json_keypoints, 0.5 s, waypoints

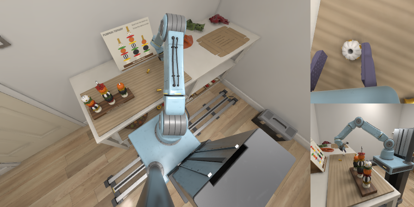R 491 -344 81, -47 -27 -84, -50 87 1, 60. Camera -8 147 703, 37 -27 -89, -58 -81 0
{"arm": {"points": [547.5, -311.7, 182.0, 510.5, -378.3, 81.0, 470.6, -309.0, 81.5]}}

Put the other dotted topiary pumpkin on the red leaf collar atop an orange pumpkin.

{"arm": {"points": [552.3, -313.8, 130.0, 515.4, -380.5, 29.1, 475.5, -311.2, 29.6]}}
